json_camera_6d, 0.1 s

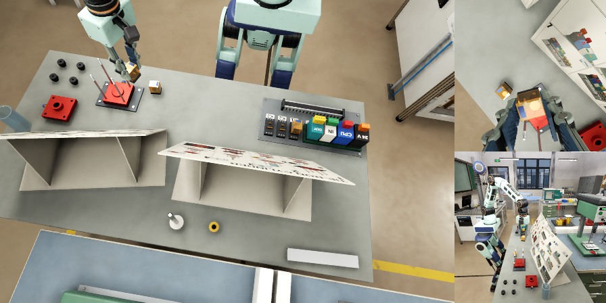R -259 -223 688, -6 38 92, -47 80 -36, 33. Base. Camera 778, 5 -39 -92
{"arm": {"position": [-0.259, -0.223, 0.688], "rotation": [0.878, 0.461, -0.128, -0.474, 0.802, -0.364], "gripper": 0.033}, "base": [0.000, 0.000, 0.000]}

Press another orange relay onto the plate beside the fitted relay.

{"arm": {"position": [-0.196, -0.214, 0.690], "rotation": [0.902, 0.417, -0.113, -0.428, 0.828, -0.363], "gripper": 0.001}, "base": [0.000, 0.000, 0.000]}
